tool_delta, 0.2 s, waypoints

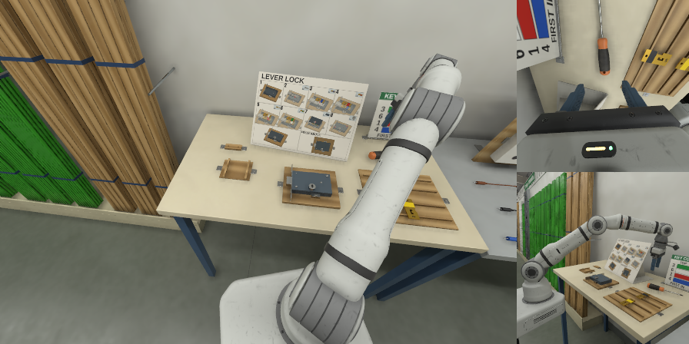R 503 485 644, -16 99 -2, 16 0 -99, 70. Base. Camera 1506, 0 75 66, 100 0 0

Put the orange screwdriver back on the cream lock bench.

R499500496500502500500 B500500500
